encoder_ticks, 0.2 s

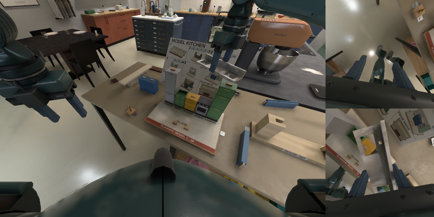R joints 116 36 -102 77 109 -98 8, 527 -221 264, 0 1 -100, 53 -85 0, 55. L joints 110 72 -83 132 112 -104 -102, 307 267 229, 1 0 -100, 25 -97 0, 62. Torso joints 449. Base. Head 0 47. Camera 109 0 466, 68 0 -73, 0 -100 0
3366,2462,885,2925,3293,937,2135,55,3294,2863,1102,3549,3317,861,884,62,449,0,0,2048,2049,2582

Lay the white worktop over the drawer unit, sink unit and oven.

3346,2394,910,2894,3294,938,1958,46,3294,2863,1102,3549,3317,862,884,62,449,0,0,2048,2048,2582
